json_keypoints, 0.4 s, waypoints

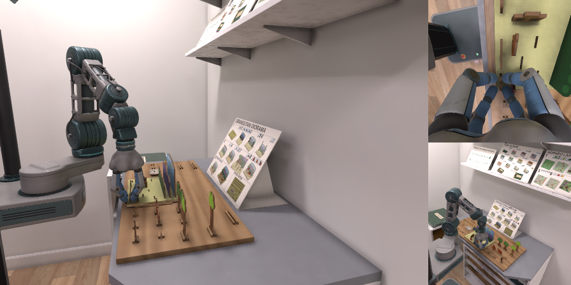R 311 -147 51, 1 -1 -100, 58 -81 1, 20, tips 0 -19 157, 20 0 157, 0 19 157, -19 0 157. Base. Camera 200 -1030 410, 42 88 -20, 90 -43 1
{"arm": {"points": [310.7, -146.8, 171.3, 299.8, -131.3, 51.1, 322.9, -163.6, 51.4], "thumb": [0.0, -19.5, 156.8], "index": [20.4, 0.0, 156.6], "middle": [0.0, 19.3, 157.1], "ring": [-19.2, 0.0, 157.1]}, "base": [0.0, 0.0, 0.000]}

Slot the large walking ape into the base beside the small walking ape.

{"arm": {"points": [310.8, -146.9, 174.8, 299.2, -130.3, 54.6, 323.8, -164.7, 55.0], "thumb": [0.0, -20.4, 157.8], "index": [20.2, 0.0, 157.6], "middle": [0.0, 20.5, 157.3], "ring": [-20.1, 0.0, 158.0]}}
